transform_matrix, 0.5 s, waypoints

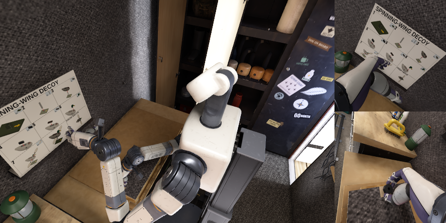R 401 147 853, 0 0 -100, 61 80 0, 23, tips 15 27 124, 24 66 125, 6 64 125, -10 43 56, -22 42 51. L 559 135 1222, 60 -72 -36, -77 -63 -3, 96, tips 15 12 123, 21 -106 124, 4 -106 125, -13 -107 122, -28 -104 102. Base. Camera 16 535 1841, 27 -71 -65, -91 -41 7
right matrix: -0.795 0.606 -0.005 0.401 0.606 0.795 0.002 0.147 0.005 -0.002 -1.000 0.853; gripper: 0.023; thumb: 0.015 0.027 0.124; index: 0.024 0.066 0.125; middle: 0.006 0.064 0.125; ring: -0.010 0.043 0.056; little: -0.022 0.042 0.051
left matrix: 0.208 -0.772 0.600 0.559 -0.290 -0.635 -0.716 0.135 0.934 -0.026 -0.356 1.222; gripper: 0.096; thumb: 0.015 0.012 0.123; index: 0.021 -0.106 0.124; middle: 0.004 -0.106 0.125; ring: -0.013 -0.107 0.122; little: -0.028 -0.104 0.102
base: 0.000 0.000 0.000

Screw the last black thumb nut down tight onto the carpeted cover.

right matrix: -0.710 0.705 0.005 0.402 0.705 0.710 0.002 0.147 -0.003 0.005 -1.000 0.853; gripper: 0.009; thumb: 0.016 0.036 0.122; index: 0.023 0.059 0.124; middle: 0.006 0.062 0.124; little: -0.021 0.042 0.051
left matrix: 0.209 -0.772 0.601 0.559 -0.290 -0.635 -0.716 0.135 0.934 -0.025 -0.357 1.221
